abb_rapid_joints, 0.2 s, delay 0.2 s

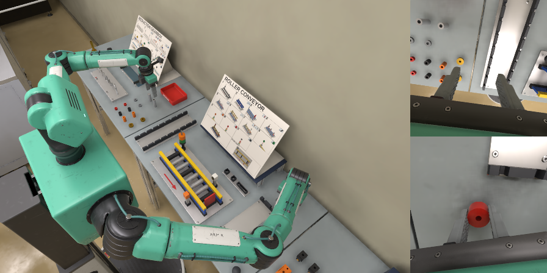R joints 68 37 -84 61 78 -74 9, 714 -352 30, 0 -1 -100, -25 97 -1, 32. L joints 78 76 -80 107 86 -88 30, 520 460 229, 1 -1 -100, -1 -100 0, 60. Torso joints 768. Base. Camera 79 -618 1217, 37 52 -77, 80 -60 -1
T_ROB_R: MoveAbsJ [68.0,37.5,-84.5,60.6,78.2,-74.5,9.3], vmax, fine, tool0;
T_ROB_R: g_MoveTo 31.6;
T_ROB_L: MoveAbsJ [78.1,76.0,-80.1,107.2,86.5,-88.3,30.4], vmax, fine, tool0;
T_ROB_L: g_MoveTo 59.9;
Set_torso [768.1];
Set_base [0.0,0.0,0.0];

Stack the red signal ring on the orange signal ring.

T_ROB_R: MoveAbsJ [70.1,43.0,-84.4,81.6,76.7,-80.0,18.5], vmax, fine, tool0;
T_ROB_R: g_MoveTo 0.0;
Set_base [0.0,0.1,0.0];
